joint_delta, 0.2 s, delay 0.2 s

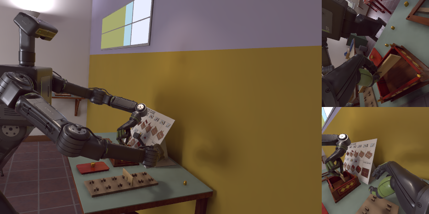R joints 59 33 -72 54 -30 52 133, 584 -96 124, -24 77 -60, 79 51 34, 30, tips 15 25 124, 24 70 126, 6 70 126, -10 40 66, -22 39 60. L joints 72 28 -81 59 117 -98 -144, 487 130 101, 7 -39 -92, 98 21 -2, 1, tips 15 -39 124, 22 -55 125, 4 -55 125, -10 -41 66, -22 -39 60. Torso joints 455. Base. Camera 389 -1193 535, 21 97 -15, 98 -20 10

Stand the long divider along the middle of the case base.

R500500500500500500500501t500500500i500500500m500500500r500500499l500500500 L494495499491496502496499t500491497i499505499m500503498r500500500l500500500 B500500500
